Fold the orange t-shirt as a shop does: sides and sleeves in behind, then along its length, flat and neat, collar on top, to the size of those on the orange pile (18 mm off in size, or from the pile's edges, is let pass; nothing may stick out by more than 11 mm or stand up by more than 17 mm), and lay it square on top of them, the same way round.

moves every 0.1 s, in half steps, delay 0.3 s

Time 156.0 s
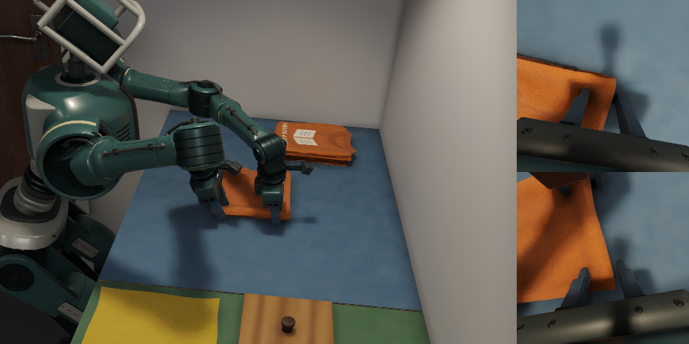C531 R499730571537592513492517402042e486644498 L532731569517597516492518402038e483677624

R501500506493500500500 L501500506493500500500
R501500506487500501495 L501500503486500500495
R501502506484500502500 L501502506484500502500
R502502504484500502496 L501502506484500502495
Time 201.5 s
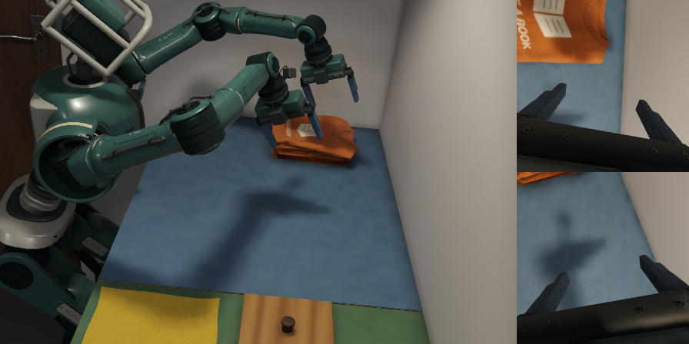C531 R541681580546588512586459469110e485637504 L569678628540591504587463469110e482637663

hold
L500504500
L503510499499498502491
L506520499498496503500
L508526498497496505485
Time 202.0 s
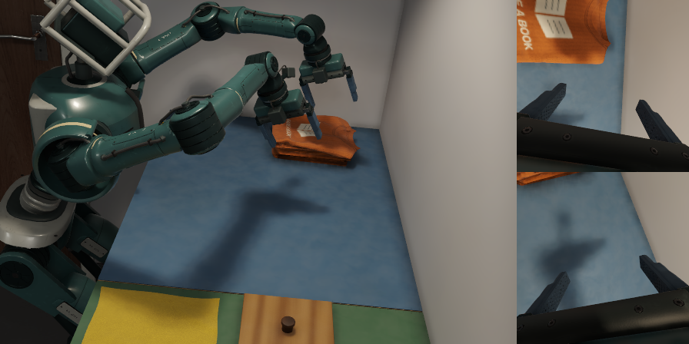C531 R540681580546588512586459469110e484637505 L569677628540591504587463469110e482637663

L508536498497494508500
L510544499497492508486
L511552498496492509500
L513558499495492511481
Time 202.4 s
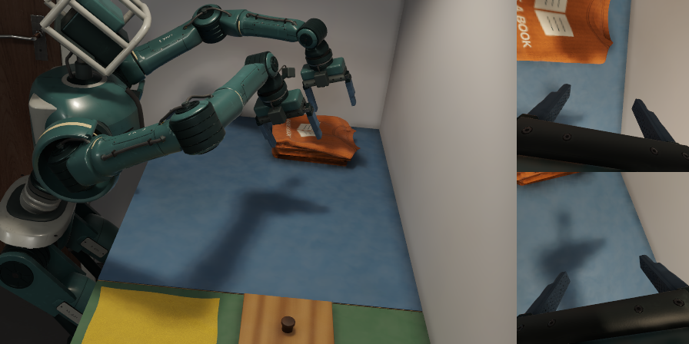C531 R540681580546588512586459469110e484637505 L570681628538592503589464471092e483639662

L513564499495490511500
L513566499493488510480e519534479
L510568499493488510500
L510570499495490511492
